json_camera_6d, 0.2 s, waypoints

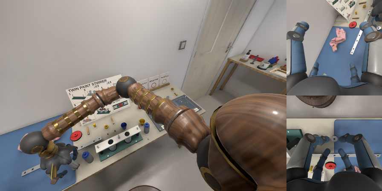R -409 383 613, 0 73 68, -96 -19 20, 50, tips 0 -35 179, 34 0 179, 0 35 179, -34 0 179. L -718 258 401, 15 -17 97, 99 -2 -15, 195, tips 0 110 179, 110 0 179, 0 -110 179, -110 0 179. Base. Camera 775, 0 -73 -68
{"right": {"position": [-0.409, 0.383, 0.613], "rotation": [-0.279, 0.657, -0.701, -0.960, -0.191, 0.204], "gripper": 0.050, "thumb": [0.000, -0.035, 0.179], "index": [0.034, 0.000, 0.179], "middle": [0.000, 0.035, 0.179], "ring": [-0.034, 0.000, 0.179]}, "left": {"position": [-0.718, 0.258, 0.401], "rotation": [-0.041, -0.985, -0.167, 0.988, -0.015, -0.153], "gripper": 0.195, "thumb": [0.000, 0.110, 0.179], "index": [0.110, 0.000, 0.179], "middle": [0.000, -0.110, 0.179], "ring": [-0.110, 0.000, 0.179]}, "base": [0.000, 0.000, 0.000]}

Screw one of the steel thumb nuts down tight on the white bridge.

{"right": {"position": [-0.409, 0.393, 0.623], "rotation": [-0.279, 0.656, -0.701, -0.960, -0.193, 0.202], "gripper": 0.050, "thumb": [0.000, -0.035, 0.179], "index": [0.035, 0.000, 0.179], "middle": [0.000, 0.035, 0.179], "ring": [-0.034, 0.000, 0.179]}, "left": {"position": [-0.718, 0.258, 0.401], "rotation": [-0.041, -0.985, -0.168, 0.988, -0.015, -0.153], "gripper": 0.195, "thumb": [0.000, 0.110, 0.179], "index": [0.110, 0.000, 0.179], "middle": [0.000, -0.110, 0.179], "ring": [-0.110, 0.000, 0.179]}, "base": [0.000, 0.000, 0.000]}
